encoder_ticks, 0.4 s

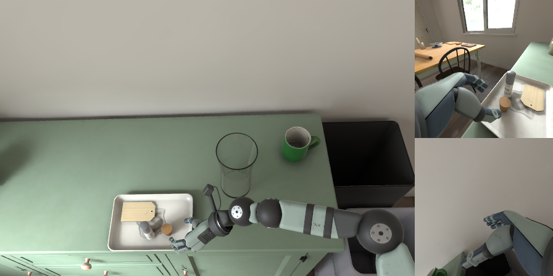R joints 135 32 20 134 -45 57 12, 520 -62 184, 50 86 1, 86 -50 -7, 81, tips 13 -10 103, 18 89 104, 3 90 105, -11 90 102. L joints 109 9 -73 78 -13 -26 139, 410 724 91, 37 60 -71, 85 -53 0, 51, tips 13 -7 105, 20 -70 105, 5 -71 105, -8 -34 56. Torso joints 598. Camera 126 600 1050, 51 5 -86, 0 -100 -5
3587,2407,2276,3577,1531,2697,2186,81,13,-10,103,18,89,104,3,90,105,-11,90,102,3290,2150,1222,2940,1905,1748,3629,51,13,-7,105,20,-70,105,5,-71,105,-8,-34,56,598

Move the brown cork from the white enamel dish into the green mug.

3587,2405,2277,3577,1533,2698,2190,81,13,-10,103,18,89,104,3,90,105,-11,90,102,3268,2191,1241,2864,1919,1698,3653,50,13,-8,105,20,-70,105,5,-71,105,-8,-34,56,598
